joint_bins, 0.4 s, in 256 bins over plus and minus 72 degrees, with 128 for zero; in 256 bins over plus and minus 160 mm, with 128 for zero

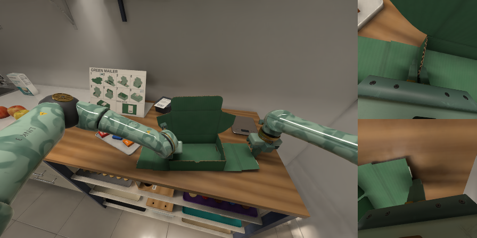R joints 85 43 -90 82 112 -95 59, 539 -271 22, 0 3 -100, 15 -99 -3, 0. L joints 96 28 -117 113 68 -83 133, 499 115 18, 52 3 -85, 14 -99 5, 3. Torso joints 337. Base. Head 11 39. Camera 150 15 504, 76 14 -63, 18 -98 0

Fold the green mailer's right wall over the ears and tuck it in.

122 133 140 123 148 135 109 0 129 125 127 126 133 124 127 0 128 128 128 128 128 128
